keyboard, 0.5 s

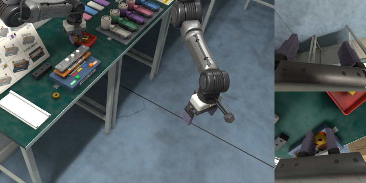R -191 925 1118, 0 100 1, 87 0 50, 27. L 319 810 623, 0 100 0, -88 0 -48, 94. Base. Camera 1022, 9 75 66, 99 -12 0

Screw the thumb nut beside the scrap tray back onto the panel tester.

R> d36 r44 s41 q54 x11
